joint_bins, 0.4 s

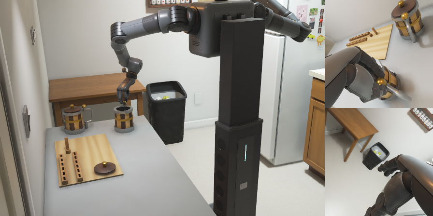R joints -29 61 57 134 80 -89 13, 374 -477 1343, 0 0 -100, 100 0 0, 96, tips 17 -13 122, 29 106 123, 6 107 125, -18 107 121. L joints 58 60 -90 79 -112 87 -24, 463 355 967, 1 0 -100, 45 -89 1, 16, tips 17 -30 123, 25 -62 125, 6 -64 124, -13 -42 56. Torso joints 892. Base. Camera -1296 1072 1603, 82 -45 -34, -49 -87 -3

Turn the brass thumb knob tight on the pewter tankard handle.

128 128 128 128 128 128 128 255 128 128 128 128 128 128 128 128 128 128 128 128 141 156 100 189 56 81 60 2 128 128 128 128 128 128 128 128 128 128 128 128 128 128 128 128
